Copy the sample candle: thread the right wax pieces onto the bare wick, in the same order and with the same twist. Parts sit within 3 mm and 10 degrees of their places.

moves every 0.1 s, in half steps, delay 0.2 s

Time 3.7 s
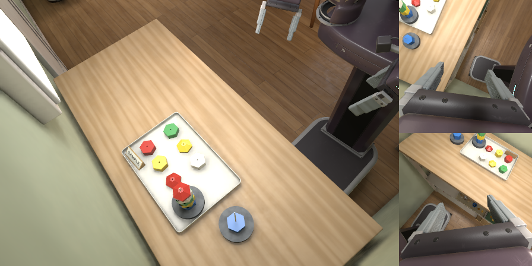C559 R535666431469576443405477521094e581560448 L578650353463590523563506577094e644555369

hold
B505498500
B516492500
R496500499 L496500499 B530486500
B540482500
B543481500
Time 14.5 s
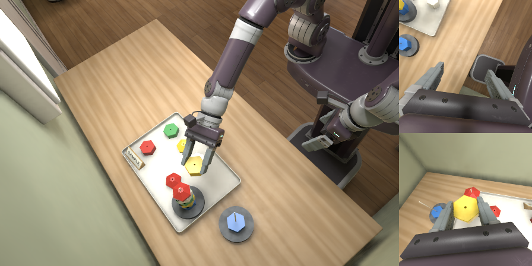C559 R469683325461560430412500548051e529605404 L554680346464590523563506577094e621585362

R545506461498494499500
R528506475498496499500
R516504488
R509500497
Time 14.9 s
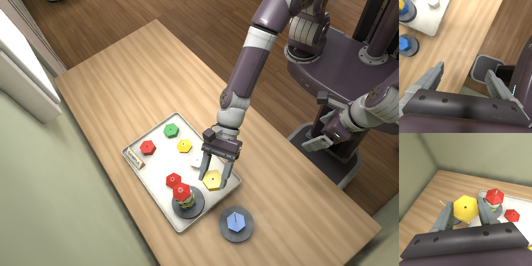C559 R480684314466560428410500543051e534605400 L554680346464590523563506577094e621585362

R504498499
hold
hold
R507498492
R514498479
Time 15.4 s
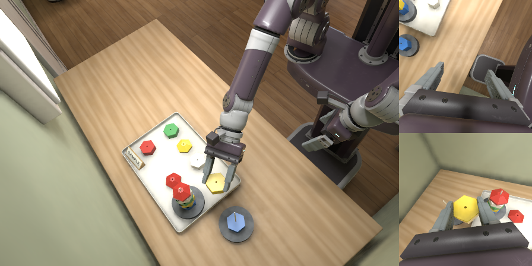C559 R482684313466560427409500542051e535606399 L554680346463590523563506577094e621585362

R526500460500498500500
R535500446
R537500438
R536502442
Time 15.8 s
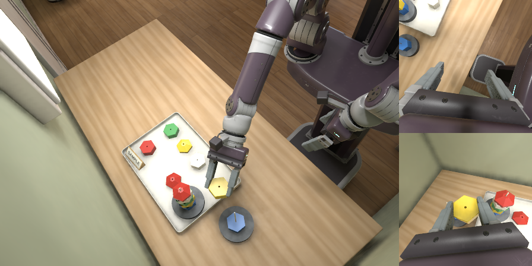C559 R484685308467560427409500542051e536608396 L554680346464590523563506577094e621585362

R527506458
R517514478
R509520492
R502526499
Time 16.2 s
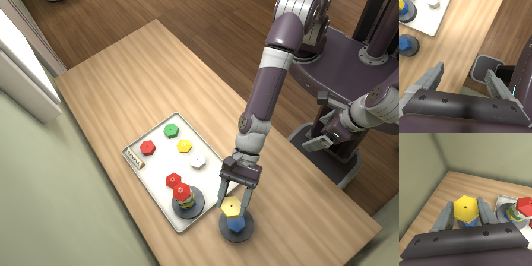C559 R491686296467560427409500542051e539612389 L555680346463590523563506577094e621585362

R499534502
R499542502
R501556502
R501568502
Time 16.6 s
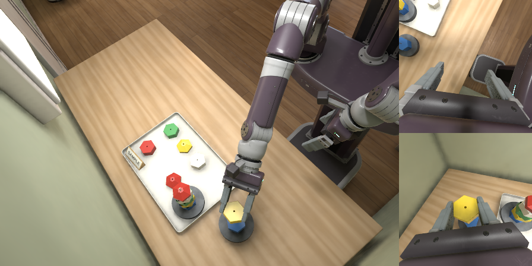C559 R492692295467560427409500541051e539619388 L555680346463590523563506577094e621585362

R499574502e498576499 Le501500498
R499570502e499576502 Le498500499
R499556502e499562502 Le499500498
R501542502e500546500 Le498500499
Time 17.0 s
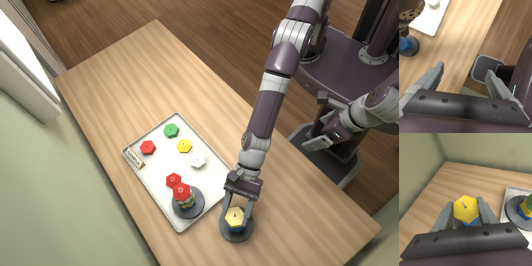C559 R492707295467560427409501541051e539632388 L554680346463590523563506577094e621585362

R501528502e501528498
R501514502500500500523e499518502
R501504502e499510502 Le503504503
Re501502498
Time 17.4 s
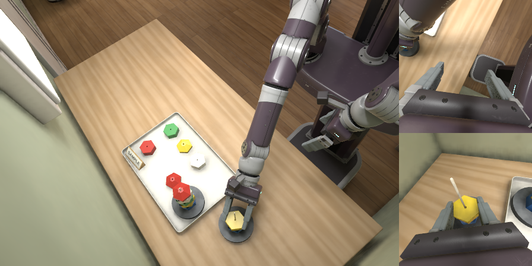C559 R492717295467560427409500541051e539643388 L554680346464590523563506577094e621585362

hold
hold
hold
hold
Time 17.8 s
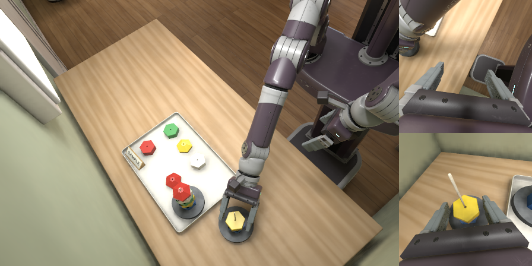C559 R492718295467560427409500541074e539644388 L554680346463590523563506577094e621585362

hold
R503492509
R506484521
R508474538
R504464556
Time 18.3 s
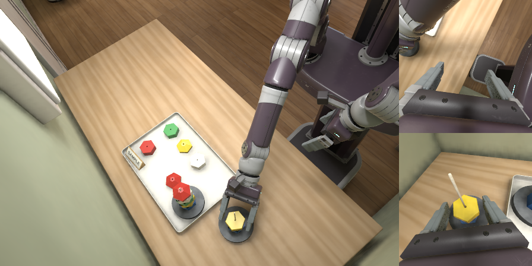C559 R493717295467560427409500541074e539643388 L554680346464590523563506577094e621585362

R494462575500498500500
R484462589
R472468594502498499500
R461474595502496499500
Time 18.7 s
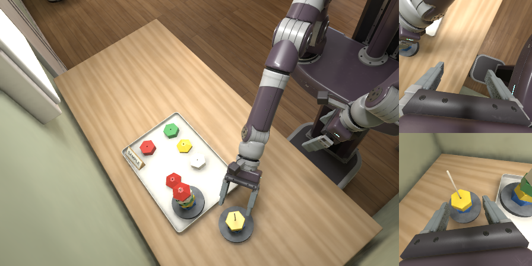C559 R493710307467560427409500541074e541634397 L555680346463590523563506577094e621585362

R453482595502496499500
R447486593
R444490590502498501500
R442494589502496501493
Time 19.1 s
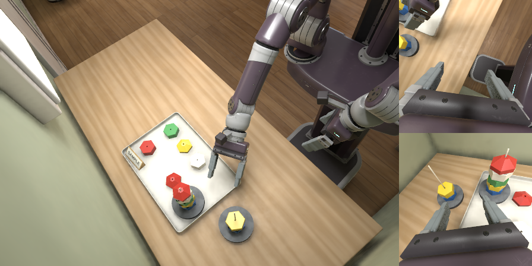C559 R485705327470561426408501539074e537622407 L554680346463590523563506577094e621585362

R438498588502496499500
R437502588504498499500
R435504585504498499500
R435506585
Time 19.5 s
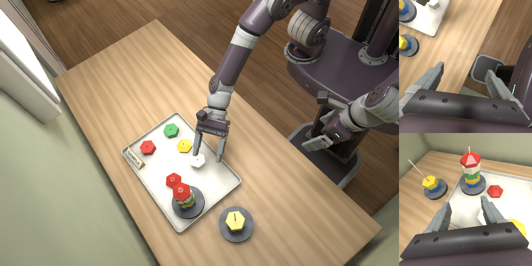C559 R472704346472561426407501536067e530618415 L554680346463590523563506577094e621585362

R433508585502498501500
R434512583502496501500
R434514581
R437516579502498501500
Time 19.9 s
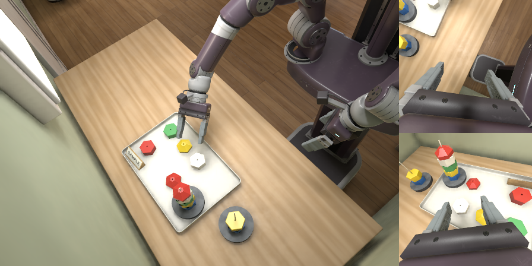C559 R458705364473563427406500535067e520619422 L554680346463590523563506577094e621585362

R445516571
R455516562
R465514546502500501500
R478510531
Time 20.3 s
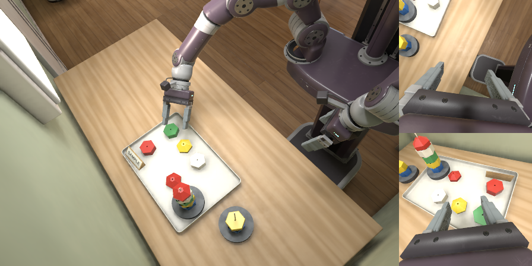C559 R444709381476564427405500532067e509625430 L554680346463590523563506577094e621585362

R488506519
R495500511
hold
R502498501
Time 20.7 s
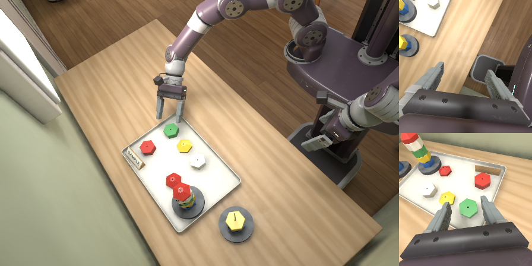C559 R439712389476564427405500532067e505629434 L554680346464590523563506577094e621585362

hold
hold
hold
R502506492
R500518485
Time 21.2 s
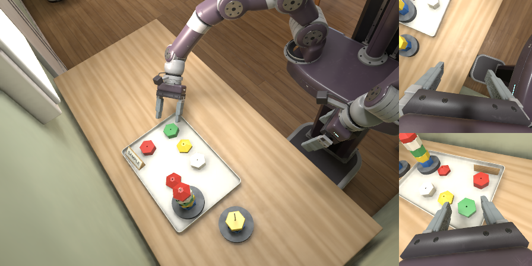C559 R438712389475564428405500532067e505629434 L554680346464590523563506577094e621585362

R497532480
R496542478
R499542483
R500536492
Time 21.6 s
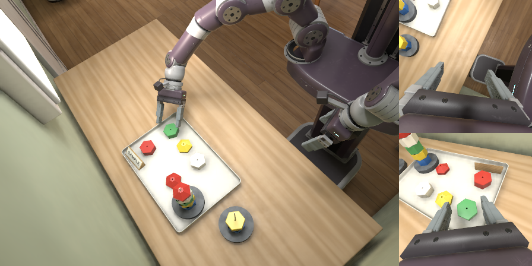C559 R437718386476564427405500532067e503632433 L554680346464590523563506577094e621585362

R502524499
R504514501
R502504501
hold
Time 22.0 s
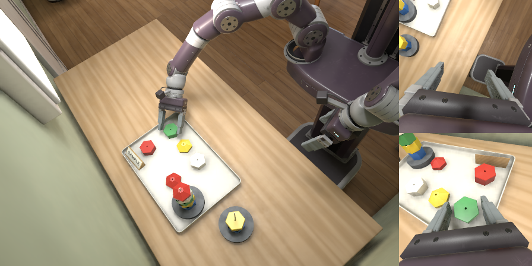C559 R437725384476564427405500532067e501638431 L554680346464590523563506577094e621585362

hold
hold
R502498501500500500478
hold
hold
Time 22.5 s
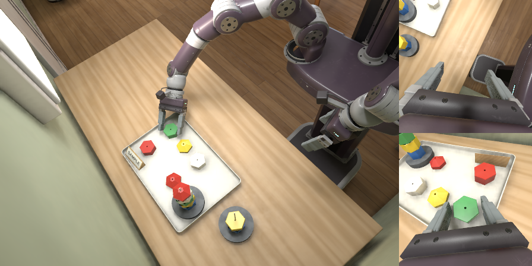C559 R437726384475564427405500532067e500639431 L554680346464590523563506577094e621585362

hold
R504492499
R504482499499500502493
R507466492499500502504
R513448483500498500500
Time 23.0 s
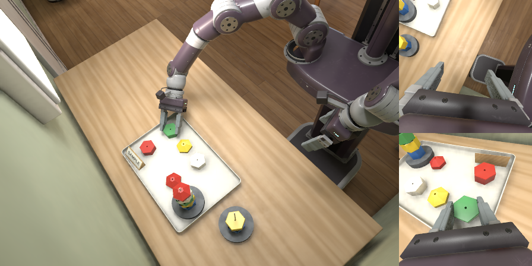C559 R437726384476564427405500532051e500639431 L554680346464590523563506577094e621585362

R526436468501496498500
R538430451500492500500
R544432436500488500500
R551436427498488499500
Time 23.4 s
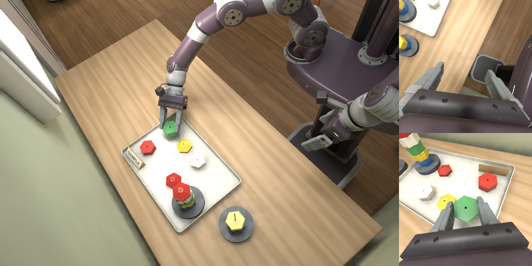C559 R440716381476564427405500531051e504631429 L554680346464590523563506577094e621585362

R554442424498486499500
R554448422500484500500
R555452418500484500500
R558456417498484499500
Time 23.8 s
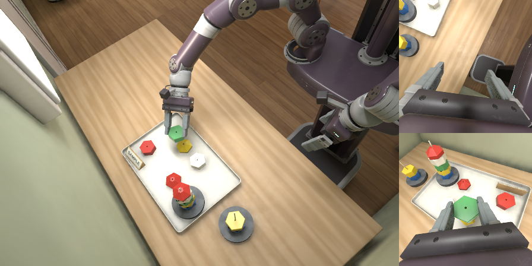C559 R449703366482564425403500523051e512621423 L554680346464590523563506577094e621585362

R558460417498482499500
R558462417500482500500
R558464417500484500500
R558468417498486499500
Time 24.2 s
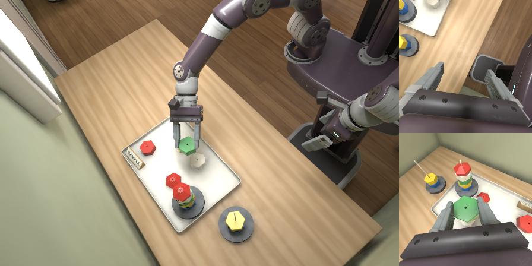C559 R461694348491564424401500511051e518616416 L554680346464590523563506577094e621585362

R559470415498484499500
R559474415500486500500
R553478420500488500500
R546482428498490499500
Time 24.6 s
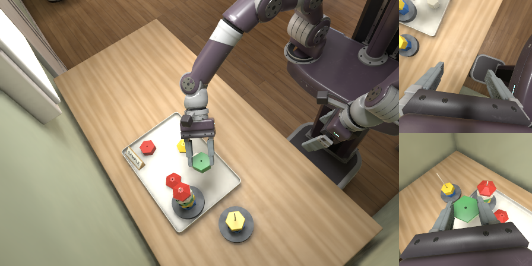C559 R473687329500564423400500500051e522614408 L554680346464590523563506577094e621585362

R537488444498492499500
R526492460
R518496474498498499500
R511496484
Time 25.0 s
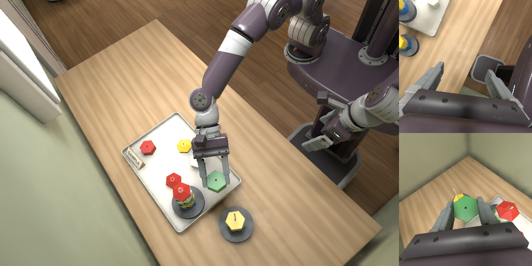C559 R483684313506564424400500492051e525614400 L554680346464590523563506577094e621585362

R506496493499498502500
hold
hold
hold
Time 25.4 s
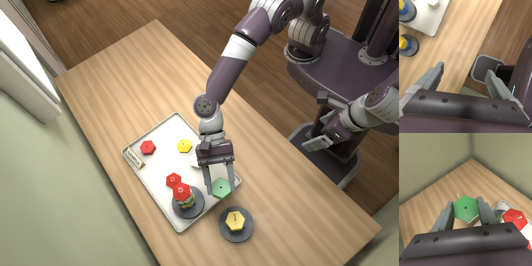C559 R486683309507564423400500491051e526615398 L554680346464590523563506577094e621585362

R506500493
R512500481
R522500463
R527502450
R527504450
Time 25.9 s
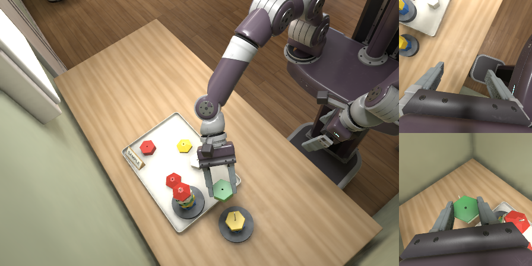C559 R487683307507564424400500490051e526616396 L554680346464590523563506577094e621585362

R523506459
R514514475
R507522490
R502524499
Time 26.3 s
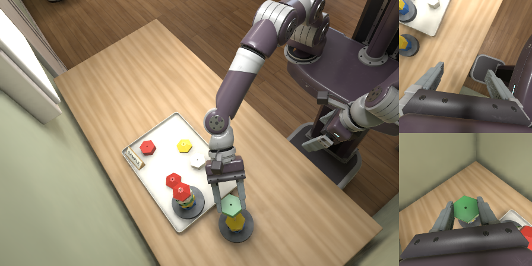C559 R492685296507564424400500490051e528619390 L554680346463590523563506577094e621585362

R502528501
R501542502
R499558502
R499564502
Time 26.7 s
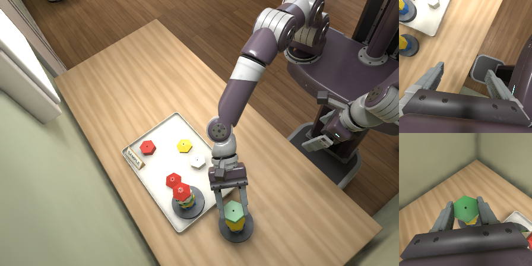C559 R493690294507564423400500490051e527622388 L554680346463590523563506577094e621585362

R499564502
R499554502
R499538502
R499524502
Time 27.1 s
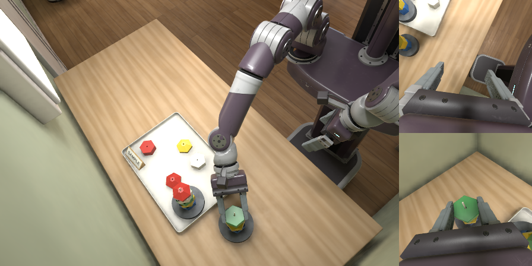C559 R493704294507564424400500490051e525630386 L554680346463590523563506577094e621585362

R499512502500500500523e499518502 Le498498499
hold
R501500502
hold
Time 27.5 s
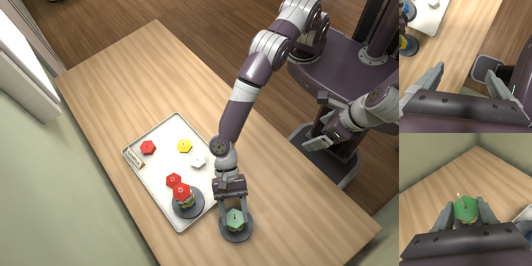C559 R493711294507564424400500490063e524635385 L555680346463590523563506577094e621585362

hold
hold
R500494513
R499490525
R493486544
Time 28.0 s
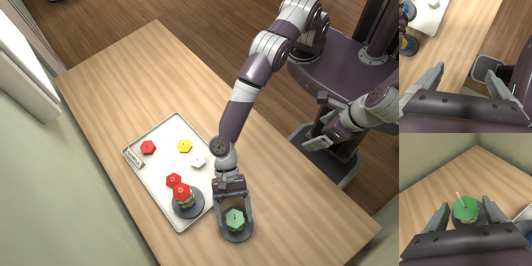C559 R493711295507564424400500490074e525635385 L554680346464590523563506577094e621585362

R486484563
R478482581
R470482593502498501500
R461486597504498499500
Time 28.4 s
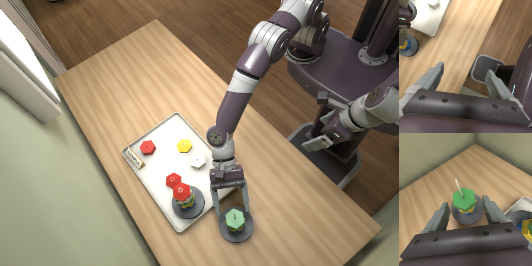C559 R491708303507564423400500490074e525631391 L554680346463590523563506577094e621585362

R455490597
R451496596504498499500
R447502593
R444508590504498501500
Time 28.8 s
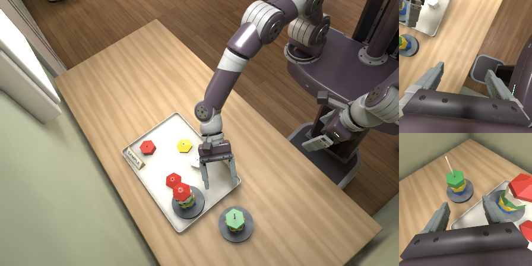C559 R483706324508565424401500490074e521625402 L554680346463590523563506577094e621585362

R445516588
R450520579504500501500
R455524568
R466520550
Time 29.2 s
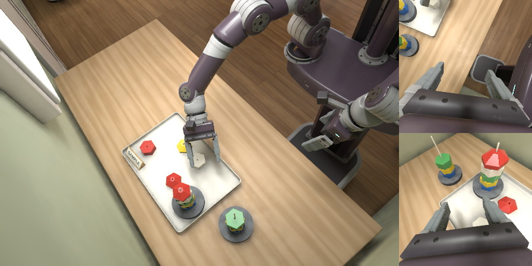C559 R471707343508567426401500489074e515625411 L554680346463590523563506577094e621585362

R480518534502500501500
R492512521
R495506511
hold
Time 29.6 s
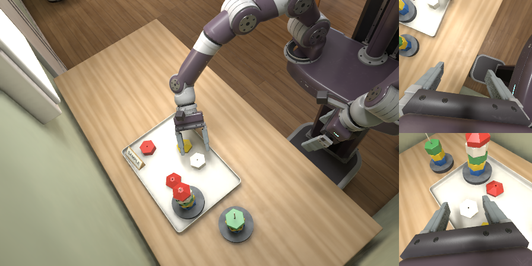C559 R464712355508568427401500489074e509629416 L554680346464590523563506577094e621585362

hold
hold
R504504495
R505512489
R506522481501498498500
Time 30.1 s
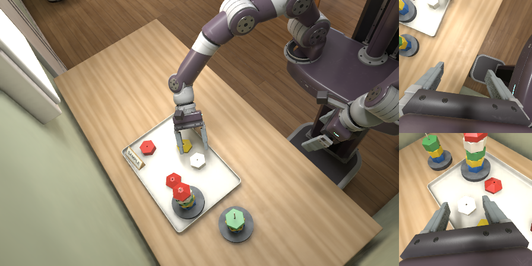C559 R463713356508568427401500489074e508629417 L554680346464590523563506577094e621585362

R507532477
R506536481
R506534487
R502528494
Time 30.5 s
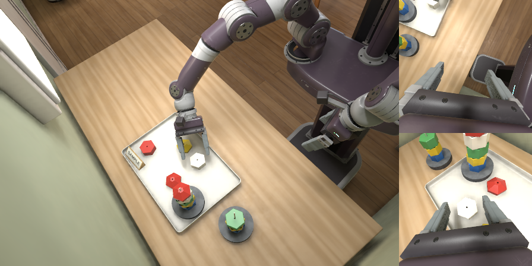C559 R463718352510568427401501488074e507633414 L554680346464590523563506577094e621585362

R502524499
R502518501
R502510501
hold
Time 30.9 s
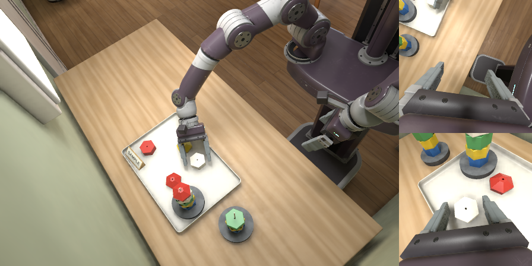C559 R464725350510568427401501488074e505638412 L554680346464590523563506577094e621585362

hold
hold
R502498501500500500471
hold
hold
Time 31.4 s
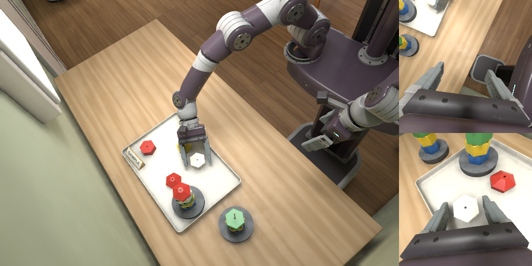C559 R464727350509568427401501488074e505639412 L554680346464590523563506577094e621585362

hold
R502492501
R502482501499500502493
R505464497499500502504
